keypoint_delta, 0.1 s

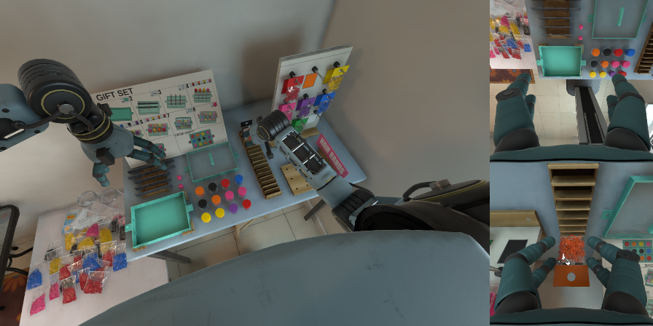R 45 613 467, -16 87 47, -95 0 -32, 45, tips 19 -30 131, 19 31 131, -19 32 131, -19 -32 132. L -264 410 224, 0 100 0, 95 0 32, 112, tips 19 66 131, 19 -66 131, -19 -66 131, -19 66 131. Base. Camera 722, 0 87 50, 100 0 0

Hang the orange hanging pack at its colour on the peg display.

R533451480505501501497501498t500500500i500501500m500499500r500502499 L500500500 B500500500
